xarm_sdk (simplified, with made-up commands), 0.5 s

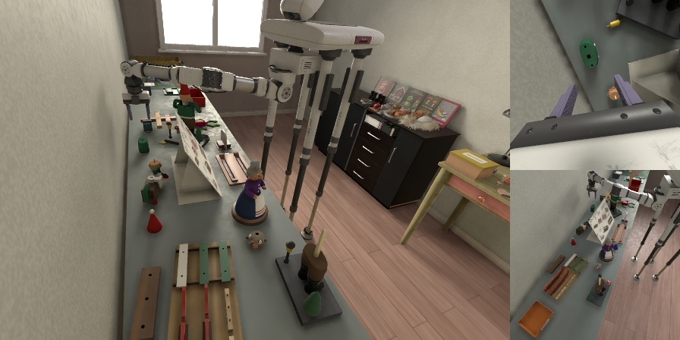R 826 -335 203, -1 1 -100, -92 39 2, 68. Base. Camera 1159 889 716, -56 -61 -55, -77 63 9
arm.set_servo_cartesian([825.9, -335.2, 203.1, 179.0, 0.4, -112.9])
arm.set_gripper_position(525)
base.move(0.0, 0.0, 0.0)

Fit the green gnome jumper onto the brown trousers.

arm.set_servo_cartesian([826.6, -358.7, 108.0, 179.2, 0.3, -107.1])
arm.set_gripper_position(530)
base.move(0.1, 0.0, 0.0)
